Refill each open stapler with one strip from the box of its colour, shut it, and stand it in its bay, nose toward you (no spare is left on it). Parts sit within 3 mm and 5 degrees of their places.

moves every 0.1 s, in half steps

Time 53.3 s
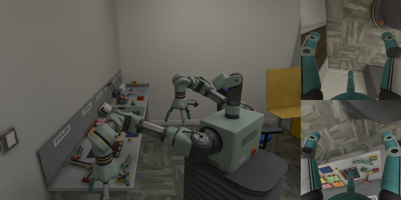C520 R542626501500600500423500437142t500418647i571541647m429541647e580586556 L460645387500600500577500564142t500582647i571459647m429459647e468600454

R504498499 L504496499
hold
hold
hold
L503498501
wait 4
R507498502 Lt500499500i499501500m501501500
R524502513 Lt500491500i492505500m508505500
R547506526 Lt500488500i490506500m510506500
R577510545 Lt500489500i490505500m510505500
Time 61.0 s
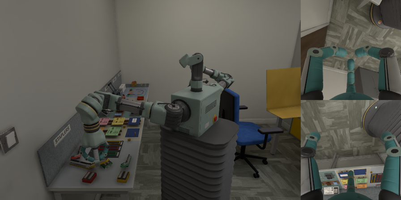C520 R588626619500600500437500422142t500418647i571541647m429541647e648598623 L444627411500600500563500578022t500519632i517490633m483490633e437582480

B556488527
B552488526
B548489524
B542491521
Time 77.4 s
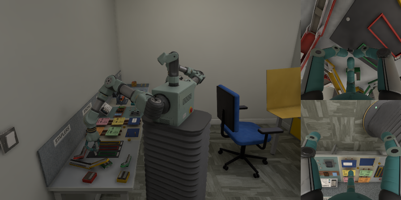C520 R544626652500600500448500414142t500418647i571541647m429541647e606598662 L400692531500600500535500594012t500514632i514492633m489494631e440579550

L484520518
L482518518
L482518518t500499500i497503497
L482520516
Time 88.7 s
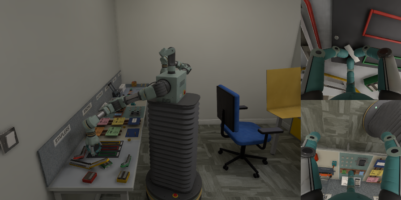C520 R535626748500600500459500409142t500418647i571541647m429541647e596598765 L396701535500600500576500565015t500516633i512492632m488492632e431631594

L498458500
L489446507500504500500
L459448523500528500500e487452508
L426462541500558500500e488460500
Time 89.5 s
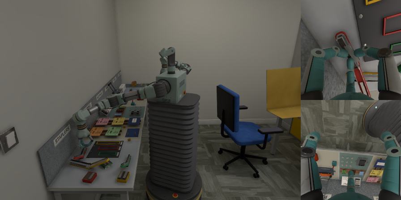C520 R535626748500600500459500409142t500418647i571541647m429541647e596598765 L376693545501600500598499519015t500516633i512492632m488491632e428623593

L467514520502530502500
L487506508502514502500
hold
L500498500
hold
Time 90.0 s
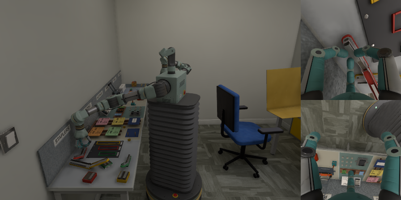C520 R535626748500600500459500409142t500418647i571541647m429541647e596598765 L373695547500600500600500510015t500516633i512492632m488491632e427623590

hold
L502498498
L502500496
L502504496
L500508496
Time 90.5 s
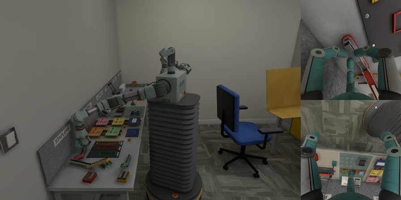C520 R535626748500600500459500409142t500418647i571541647m429541647e596598765 L373696547500600500600500510015t500516633i512492632m488491632e428624590

L500512496
L500510496
L502506498
Lt500499499
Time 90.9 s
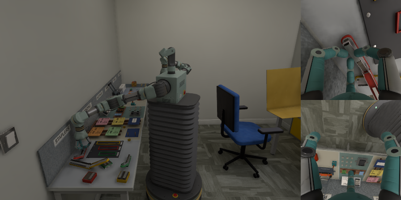C520 R535626748500600500459500409142t500418647i571541647m429541647e596598765 L373697547500600500599500510015t500516633i512492632m488491632e428625588

Lt500500501i500501500m500500501
Lt500502500i501499500m499499500
Lt500503500i503498500m497498500
Lt500505500i504498500m496498500
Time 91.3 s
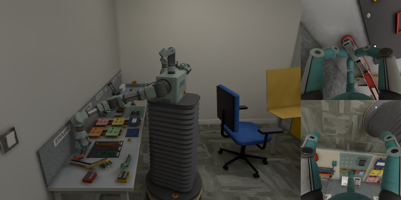C520 R535626748500600500459500409142t500418647i571541647m429541647e596598765 L373697547500600500599500510019t500518632i514491632m486490632e428625589

hold
Lm498499500
Lt500502501
hold
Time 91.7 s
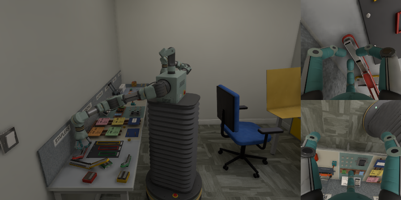C520 R535626748500600500459500409142t500418647i571541647m429541647e596598765 L373697547500600500600500510024t500521632i516489632m484489632e428625589

hold
hold
Lt500501501
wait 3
L505480493t500501502
L508462481t500506501i504498500m496498500
L516448452502500500500i506497500m494498500
L526446423504502500500t500502499i504499500m496499500
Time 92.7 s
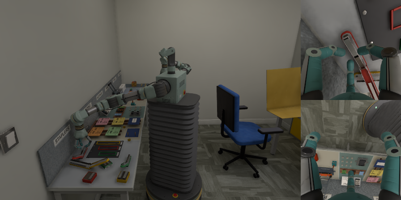C520 R535626748500600500459500409142t500418647i571541647m429541647e596598765 L374693544500600500600500510032t500526634i519488632m481488632e427622588

L536448394506502501500t500506499i509496500m492496500
L537446380506504501500t500502499i504499500m497499500
L534440373506504501500t500506502i509495505m491495505
L528434374506504501500t500505503i505497503m494497503
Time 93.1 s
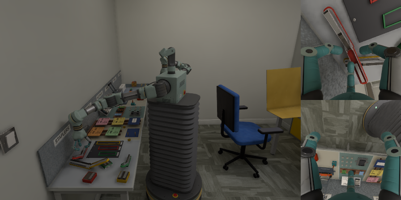C520 R535626748500600500459500409142t500418647i571541647m429541647e596598765 L379684526500600503600500508044t500530633i526485634m474485633e426616576

L522438386506504501500t500509509i511493512m488493512
L519450400506504501500t500510511i509495510m491495510
L514486421m494497508
L509520441
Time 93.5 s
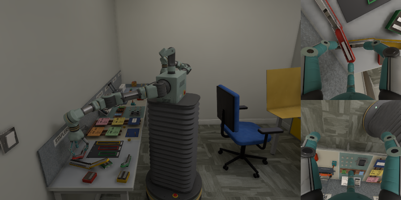C520 R535625748500600500459500409142t500418647i571541647m429541647e596598765 L382676510499600507600500506068t500541644i537478645m463478644e428611557

L507544459i500500501m500500501
L504548470
L503540492t500502500
L500528512t500497496i496502495m504502495
